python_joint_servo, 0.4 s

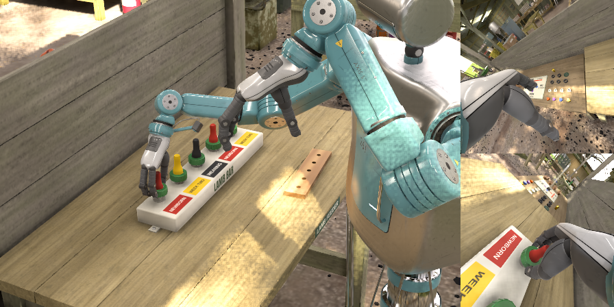R joints 41 35 -9 68 64 -79 -54, 556 -369 81, 0 0 -100, 67 75 0, 39, tips 13 18 124, 24 73 125, 6 72 125. L joints 115 45 -54 100 81 -114 49, 459 250 529, 0 0 -100, -100 0 0, 96, tips 15 12 123, 21 -106 124, 4 -106 125. Torso joints 332. Base. Camera 764 1272 1087, -21 -85 -48, -97 25 -2
right.servo_j([0.712, 0.617, -0.155, 1.189, 1.121, -1.387, -0.938])
right.gripper.move(0.039)
right.move_thumb(0.013, 0.018, 0.124)
right.move_index(0.024, 0.073, 0.125)
right.move_middle(0.006, 0.072, 0.125)
left.servo_j([2.007, 0.792, -0.939, 1.746, 1.408, -1.996, 0.851])
left.gripper.move(0.096)
left.move_thumb(0.015, 0.012, 0.123)
left.move_index(0.021, -0.106, 0.124)
left.move_middle(0.004, -0.106, 0.125)
torso.move(0.332)
base.move(0.000, 0.000, 0.000)

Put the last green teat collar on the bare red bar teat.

right.servo_j([0.483, 0.517, -0.072, 1.610, 0.471, -1.306, 0.109])
right.gripper.move(0.024)
right.move_thumb(0.016, 0.031, 0.122)
right.move_index(0.023, 0.067, 0.124)
right.move_middle(0.006, 0.066, 0.124)
left.servo_j([2.008, 0.792, -0.939, 1.744, 1.408, -1.996, 0.850])
